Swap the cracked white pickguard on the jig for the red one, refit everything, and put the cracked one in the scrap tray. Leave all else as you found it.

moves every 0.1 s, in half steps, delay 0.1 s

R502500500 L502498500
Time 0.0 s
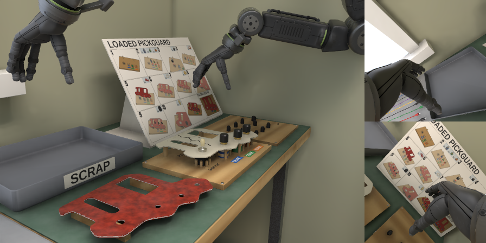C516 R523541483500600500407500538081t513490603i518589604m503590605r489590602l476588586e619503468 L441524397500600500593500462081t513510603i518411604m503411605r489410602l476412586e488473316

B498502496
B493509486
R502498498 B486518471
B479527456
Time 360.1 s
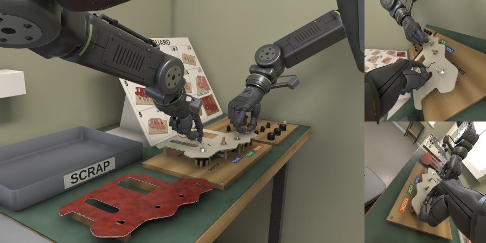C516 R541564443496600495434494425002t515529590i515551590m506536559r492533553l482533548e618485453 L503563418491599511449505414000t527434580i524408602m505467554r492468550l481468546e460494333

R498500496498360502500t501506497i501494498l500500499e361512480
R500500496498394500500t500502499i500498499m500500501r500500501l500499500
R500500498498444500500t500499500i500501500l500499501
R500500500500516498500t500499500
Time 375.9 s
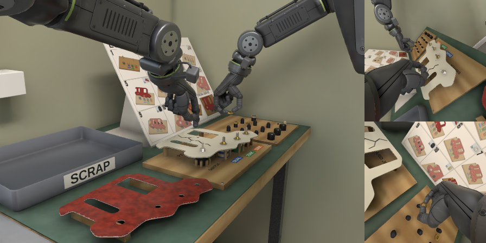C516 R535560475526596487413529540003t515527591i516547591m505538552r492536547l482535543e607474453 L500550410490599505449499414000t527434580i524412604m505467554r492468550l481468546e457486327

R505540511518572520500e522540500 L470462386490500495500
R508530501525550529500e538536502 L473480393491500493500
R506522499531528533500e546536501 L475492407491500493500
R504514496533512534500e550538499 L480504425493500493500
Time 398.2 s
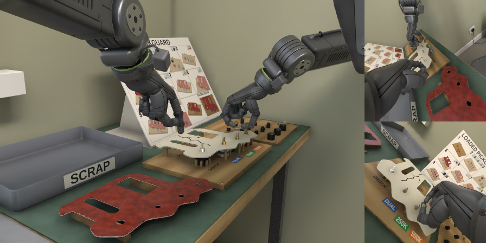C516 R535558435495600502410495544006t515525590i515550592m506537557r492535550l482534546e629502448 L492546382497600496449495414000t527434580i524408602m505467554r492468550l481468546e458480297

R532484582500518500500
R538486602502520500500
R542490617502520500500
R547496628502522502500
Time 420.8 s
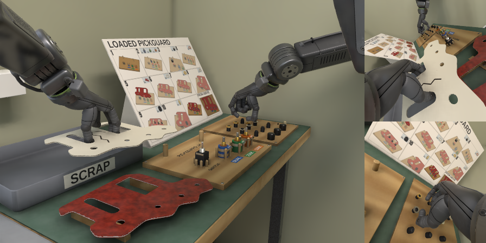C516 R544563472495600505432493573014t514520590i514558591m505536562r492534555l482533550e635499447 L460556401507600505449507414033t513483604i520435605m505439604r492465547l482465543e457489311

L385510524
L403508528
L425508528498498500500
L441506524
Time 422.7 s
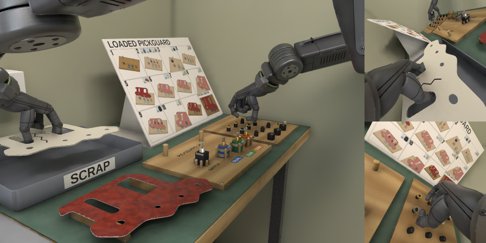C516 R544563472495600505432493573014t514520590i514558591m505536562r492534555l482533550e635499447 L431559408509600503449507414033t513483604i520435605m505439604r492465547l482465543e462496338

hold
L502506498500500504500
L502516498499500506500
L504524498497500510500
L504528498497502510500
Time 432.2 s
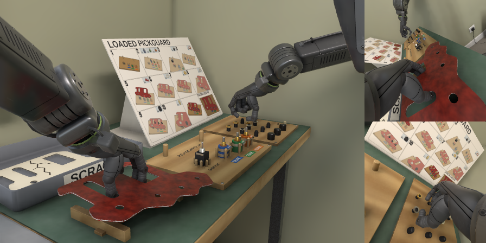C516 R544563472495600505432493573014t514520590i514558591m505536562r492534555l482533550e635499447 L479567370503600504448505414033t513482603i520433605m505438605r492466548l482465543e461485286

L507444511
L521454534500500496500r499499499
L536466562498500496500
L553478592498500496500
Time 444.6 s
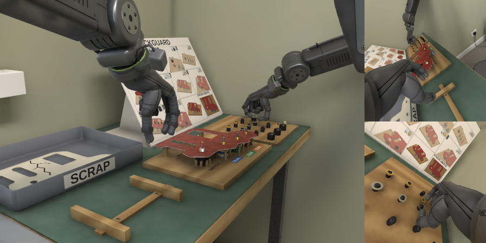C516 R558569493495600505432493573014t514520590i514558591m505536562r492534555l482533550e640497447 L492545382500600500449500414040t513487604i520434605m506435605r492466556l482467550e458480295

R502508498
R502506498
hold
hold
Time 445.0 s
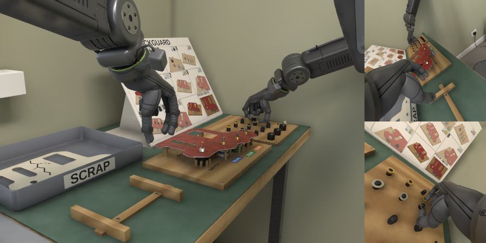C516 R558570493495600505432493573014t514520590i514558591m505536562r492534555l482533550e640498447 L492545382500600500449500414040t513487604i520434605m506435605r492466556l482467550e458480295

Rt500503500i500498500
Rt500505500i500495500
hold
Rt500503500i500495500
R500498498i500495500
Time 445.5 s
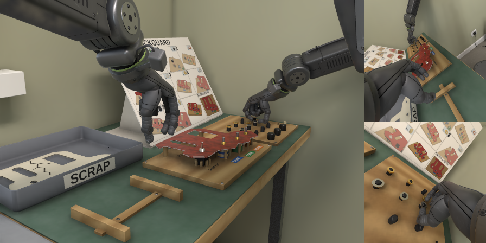C516 R558570492495600505432493573009t514524590i515554591m505536562r492534555l482533550e640498447 L492545382500600500449500414040t513487604i520434605m506435605r492466556l482467550e458480295

Rt500502500i500495500
Rt500502500i500495500
Rt500501500i500497500
Rt500501499i500498498m500500499
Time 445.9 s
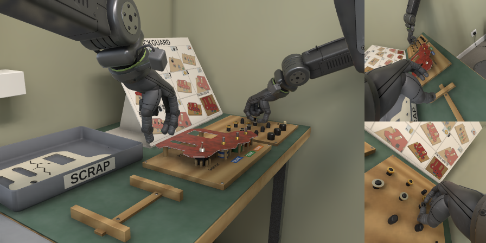C516 R558570492495600505432493573004t514526591i515550592m505536562r492534555l482533550e640498447 L492545382500600500449500414040t513487604i520434605m506435605r492466556l482467550e458480295

Ri501497498m500500498r500500498l500500498
Rt501503499i501496498m500500497
R502496498m500500497r500500498l500500498
R502492498m500500497r500500498l500500498
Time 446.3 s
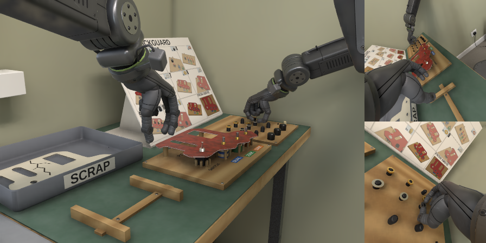C516 R558570493495600505432493573004t514526590i515549592m506536561r492534554l482533548e640498447 L492545382500600500449500414040t513487604i520434605m506435605r492466556l482467550e458480295

R502488498
R500484498m500500498r500500498l500501498
R500478496
R502474498
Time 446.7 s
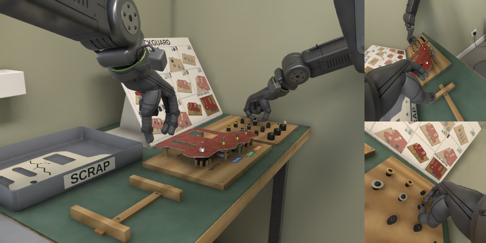C516 R558569493495600505432493573004t515526591i515549592m506536557r492534552l482534546e640497447 L492545382500600500449500414040t513487604i520434605m506435605r492466556l482467550e458480295

R502466498
R500458496
R492452483500496500500
R486450464500494500500
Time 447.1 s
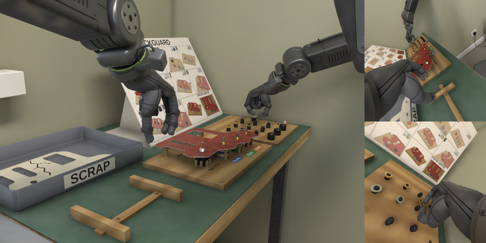C516 R558565492495600505432493573004t515526591i515549592m506536557r492534551l482534546e641495447 L492545382500600500449500414040t513487604i520434605m506435605r492466556l482467550e458480295

R471456433500488500500
R458464405500486500500e496492504
R446474384500482500500
R439480373500482500500
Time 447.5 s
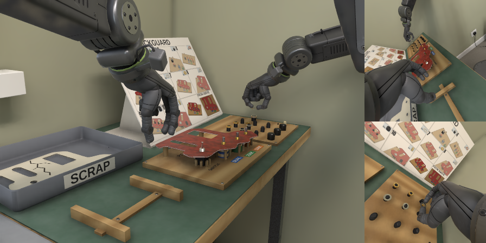C516 R554558485495600505429493570004t515526591i515549592m506536557r492534551l482534545e643493447 L493545382500600500449500414040t513487604i520434605m506435605r492466556l482467550e458480295

R437486367498480500500
R438488365498480500500
R438492363498480502500
R438494363500480502500e443526506
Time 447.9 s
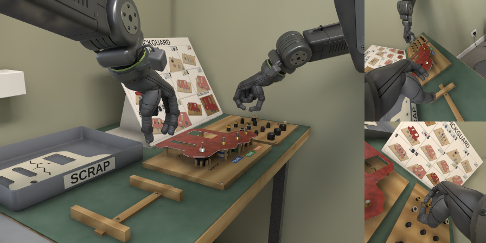C516 R545555465495600504422493562004t515526591i515549592m506536557r492534551l482534545e639495447 L492545382500600500449500414040t513487604i520434605m506435605r492466556l482467550e458480295

R438498363500480502500e433528505
R438500365500480500500
R441502373500480500500
R448504384500480500500
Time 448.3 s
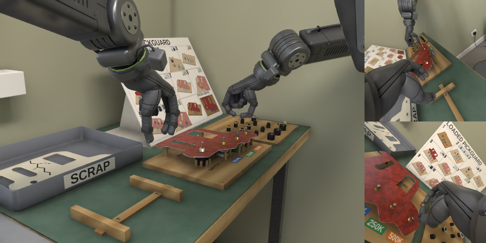C516 R535555444494600504416493554004t515526591i515549592m506536557r492534551l482534545e630500448 L492545382500600500449500414040t513487604i520434605m506435605r492466556l482467550e458480295

R456506403500480500500
R466510420500482500500
R476514443500484500500
R486516464500486502500
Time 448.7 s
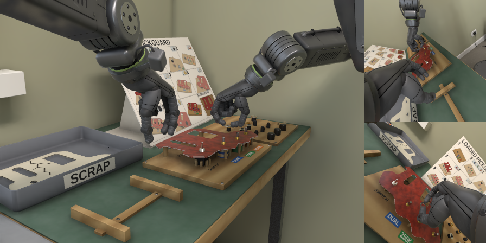C516 R528556429494600503411493546004t515526591i515549592m506536557r492534551l482534545e620505447 L492545382500600500449500414040t513487604i520434605m506435605r492466556l482467550e458480295

R494516481
R499514492
R502510496498498500500
hold
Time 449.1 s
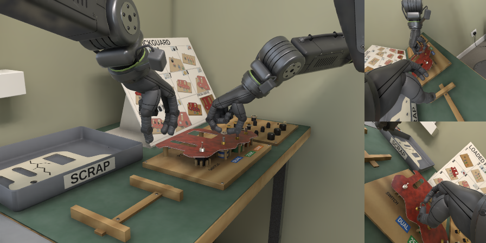C516 R525558424493600503409493540004t515526591i515549592m506536557r492534551l482534545e617507446 L492545382500600500449500414040t513487604i520434605m506435605r492466556l482467550e458480295

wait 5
R504500500
hold
hold
hold
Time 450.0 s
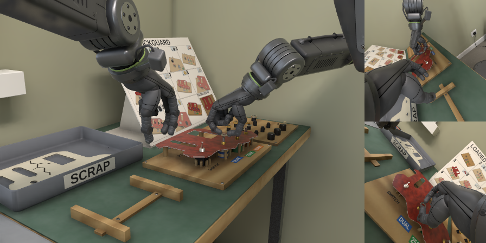C516 R525559424494600502408493539004t515526591i515549592m506536557r492534551l482534545e618507446 L492545382500600500449500414040t513487604i520434605m506435605r492466556l482467550e458480295

R502500500
hold
R502504502
R502506502e496496502
R502510502
R502512502
R502514500
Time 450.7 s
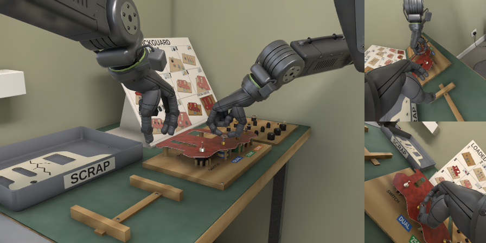C516 R525560424494600502408493539004t515526591i515549592m506536557r492534551l482534545e618507446 L492545382500600500449500414040t513487604i520434605m506435605r492466556l482467550e458480295

R502516498
R502514498
R502512498t499502499r500501499
R502508500t500501500i500499500r500500499
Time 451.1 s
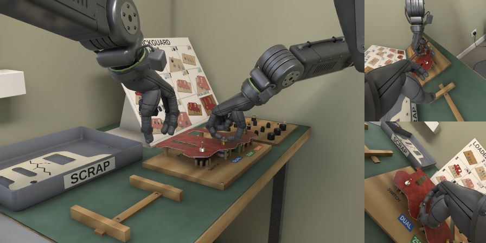C516 R525563424494600502408493539004t515526591i515549592m506536557r492534551l482534545e618508446 L492545382500600500449500414040t513487604i520434605m506435605r492466556l482467550e458480295

Rt500499500i500501500r500499500
Ri500502500r500500501
Rt500497500i500503500
R502500498t500494500i499507500m500500502r500500502l500500501
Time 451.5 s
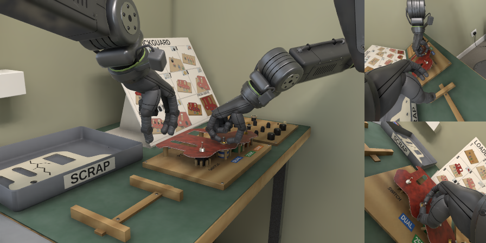C516 R525564424494600502408493539005t515525591i515550592m506536557r492534551l482534545e618509446 L492545382500600500449500414040t513487604i520434605m506435605r492466556l482467550e458480295

Ri499508499m500500504
Rt499498500m500500504r500499502l500500502
Rm500500503r500500502
hold
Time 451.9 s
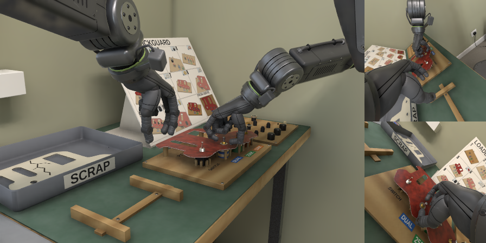C516 R525564424494600502408493539014t515520591i515558591m506536560r492534553l482534547e618509446 L492545382500600500449500414040t513487604i520434605m506435605r492466556l482467550e458480295

Rm500500501r500500502l500500501
Rl500500501
hold
Rl501499502
hold
Rl500499501
hold
R502498500
R502490500
R502480500
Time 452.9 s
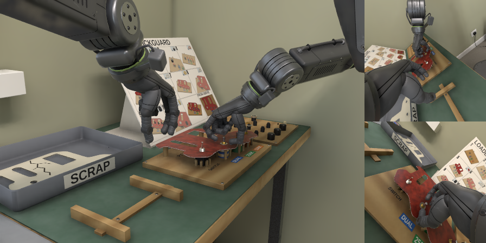C516 R525564424494600502408493539014t514521591i514559591m506536562r492533555l482533550e618509446 L492545382500600500449500414040t513487604i520434605m506435605r492466556l482467550e458480295

R504466502500504500500
R507454509500508500500
R519454534500512500500
R532460564502514500500
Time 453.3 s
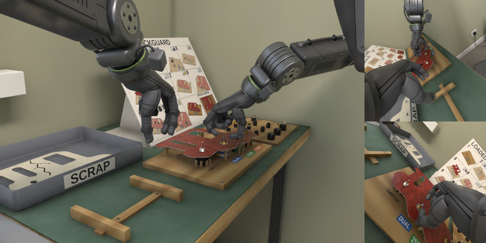C516 R525560425494600502409493541014t514521591i514559591m506536562r492533555l482533550e618507446 L492545382500600500449500414040t513487604i520434605m506435605r492466556l482467550e458480295

R545474591500516500500e557460512
R553482612500518500500e567456511
R558490623500520500500
R559496627500520500500
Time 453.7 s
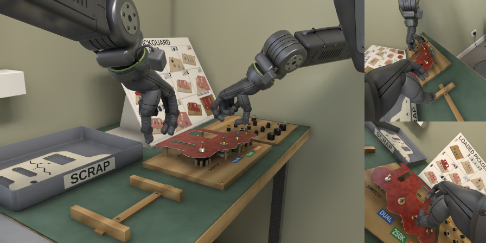C516 R531555436494600503412493548014t514521591i514559591m506536562r492533555l482533550e625502448 L492545382500600500449500414040t513487604i520434605m506435605r492466556l482467550e458480295

R559502627500520500500
R561510627502520500500
R561516627502520500500
R559522625502520500500e535482496
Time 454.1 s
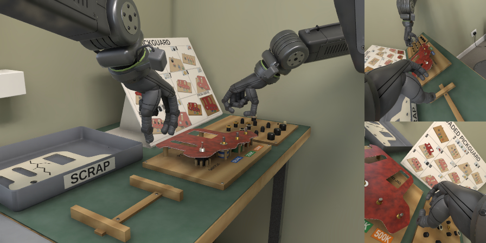C516 R539555456494600503418494557014t514521591i514559591m506536562r492533555l482533550e635497448 L492545382500600500449500414040t513487604i520434605m506435605r492466556l482467550e458480295

R556530614500520500500
R550536602500520500500
R538540580502520500500
R528544557502518500500
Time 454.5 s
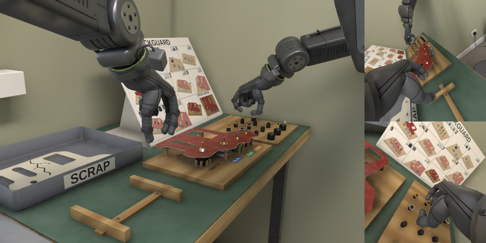C516 R548560474495600504424494565014t514521591i514559591m506536562r492533555l482533550e640495447 L492545382500600500449500414040t513487604i520434605m506435605r492466556l482467550e458480295

R517540532502516500500
R510536515502514500500
R504526504
R500518500
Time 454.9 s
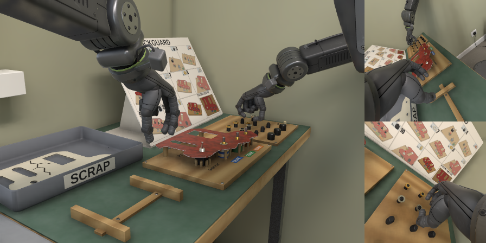C516 R551566482495600504430493572014t514521591i514559591m506536562r492533555l482533550e639498447 L492545382500600500449500414040t513487604i520434605m506435605r492466556l482467550e458480295

R500510498500502500500
hold
hold
hold
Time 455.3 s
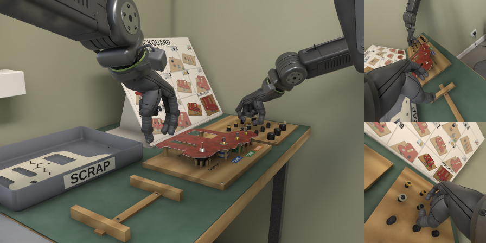C516 R551569482495600505432493573014t514521591i514559591m506536562r492533555l482533550e638499446 L492545382500600500449500414040t513487604i520434605m506435605r492466556l482467550e458480295

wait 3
R500498498
hold
hold
R500502498
R500506498
R500508498
R500506498
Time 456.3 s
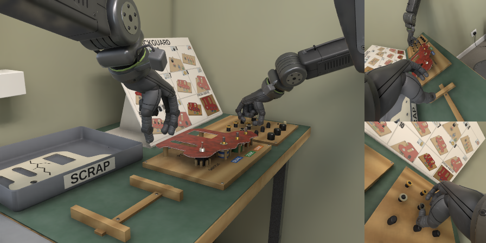C516 R551569482495600505432493573014t514521591i514559591m506536562r492533555l482533550e638500446 L492545382500600500449500414040t513487604i520434605m506435605r492466556l482467550e458480295

hold
hold
R502500498
Rt501505500i500496501
hold
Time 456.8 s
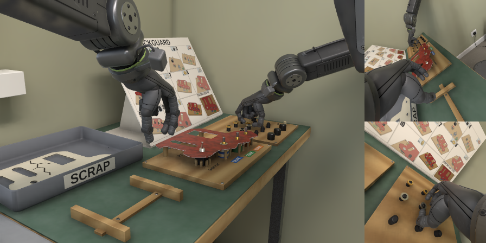C516 R551570482495600505432493573014t514521591i514559591m506536562r492533555l482533550e638500446 L492545382500600500449500414040t513487604i520434605m506435605r492466556l482467550e458480295

Ri500495500
Ri501495500
Ri501495500
Rt500501500i501495500
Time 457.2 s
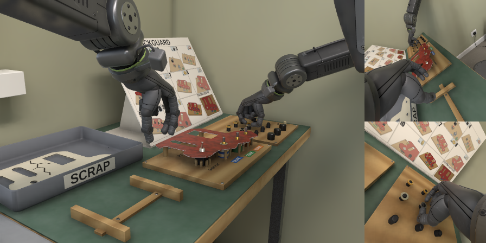C516 R551570482495600505432493573007t515526591i515553592m506536562r492533555l482533550e638500446 L492545382500600500449500414040t513487604i520434605m506435605r492466556l482467550e458480295

Rt500502500i501495500
Rt500503500i500499500
Rt500500498i500498498
Rt500501498i500496497m500500498r500500498l501500498
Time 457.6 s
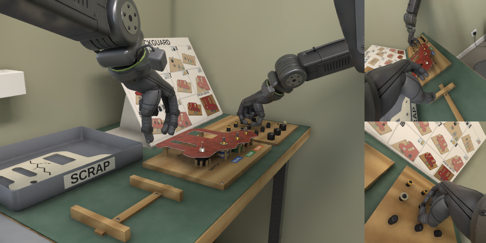C516 R551570482495600505432493573004t515526591i516550593m506536562r492533555l482533550e638500446 L492545382500600500449500414040t513487604i520434605m506435605r492466556l482467550e458480295

R500498498m500500497
R500494498t500503499i501495498r500500497
R502490498m500500498l500500498
R502486498m500500498r500500498
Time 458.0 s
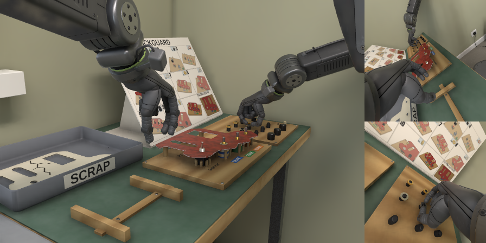C516 R551570482495600505432493573005t515526590i515550592m506536559r492533553l482533548e638500446 L492545382500600500449500414040t513487604i520434605m506435605r492466556l482467550e458480295

R502482498r500501498
R502476498m500501498l500501499
R502470498
R502462498
